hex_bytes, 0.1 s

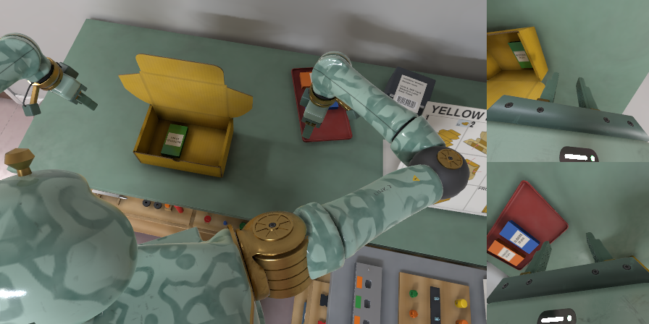R 187 790 463, -1 100 0, -43 -1 -90, 68. L -401 731 490, 21 97 13, -85 11 51, 35. Base. Camera 903, 0 92 40, 100 0 0

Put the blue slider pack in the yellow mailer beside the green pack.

86873781D80280271F61D800800800800800800AEC800800800
